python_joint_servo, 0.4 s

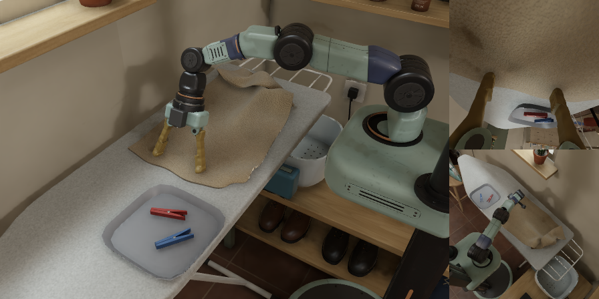R joints -18 70 44 26 62 93, 447 214 898, -2 40 -92, -100 -5 0, 100. Torso joints 749. Camera -10 736 1492, 42 -65 -64, -84 -54 0
arm.servo_j([-0.310, 1.219, 0.767, 0.452, 1.088, 1.631])
arm.gripper.move(0.100)
torso.move(0.749)

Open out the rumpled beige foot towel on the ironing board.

arm.servo_j([-0.285, 1.043, 0.889, 0.443, 1.147, 1.602])
arm.gripper.move(0.090)
